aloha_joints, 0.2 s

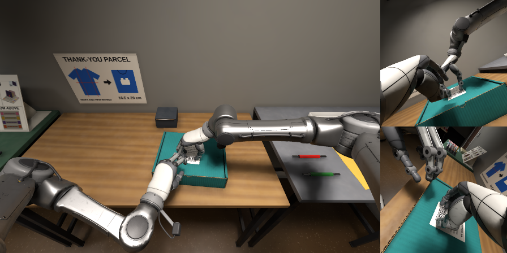R joints 67 46 -78 114 77 -43 0, 551 -3 899, -4 3 -100, 15 99 2, 36, tips 14 25 134, 25 77 136, 7 77 135, -11 77 131. L joints 50 43 -107 132 -52 -91 116, 462 29 953, 68 -36 -64, -66 8 -75, 23, tips 15 -31 134, 26 -70 135, 7 -70 135, -11 -43 71. Torso joints 738. Base. Head 0 42. Camera 139 0 1444, 74 0 -67, 0 -100 0
[0.880, 0.751, -1.873, 2.297, -0.908, -1.592, 2.025, 0.22, 0.015, -0.031, 0.134, 0.026, -0.070, 0.135, 0.007, -0.070, 0.135, -0.011, -0.043, 0.071, 1.170, 0.809, -1.359, 1.998, 1.342, -0.756, -0.001, 0.35, 0.014, 0.025, 0.134, 0.025, 0.077, 0.136, 0.007, 0.077, 0.135, -0.011, 0.077, 0.131, 0.738, 0.000, 0.000, 0.000, -0.002, 0.732]

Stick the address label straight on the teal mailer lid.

[0.880, 0.751, -1.873, 2.296, -0.908, -1.592, 2.026, 0.22, 0.015, -0.031, 0.134, 0.025, -0.070, 0.135, 0.007, -0.071, 0.135, -0.011, -0.044, 0.071, 1.160, 0.805, -1.364, 1.993, 1.331, -0.750, -0.003, 0.35, 0.015, 0.025, 0.134, 0.025, 0.077, 0.136, 0.007, 0.077, 0.135, -0.011, 0.077, 0.131, 0.738, 0.000, 0.000, 0.000, -0.001, 0.733]
